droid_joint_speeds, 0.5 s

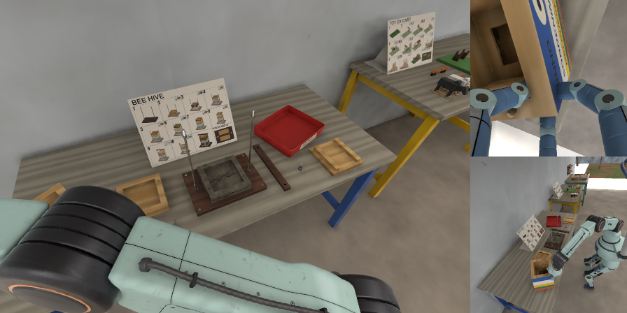R joints -51 53 54 -24 66 -96, 467 488 946, 25 -12 -96, -88 39 -27, 22, tips 0 -23 147, 15 7 145, -15 8 145. Torso joints 272. Base. Camera 40 167 1521, 57 -37 -74, -54 -84 0

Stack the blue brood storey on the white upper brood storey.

[0.00, 0.01, -0.01, 0.00, 0.01, 0.00, 0.65, 0.000, -0.044, 0.005, 0.039, 0.029, 0.008, -0.039, 0.027, 0.008, 0.000, 0.000, 0.000, 0.000]
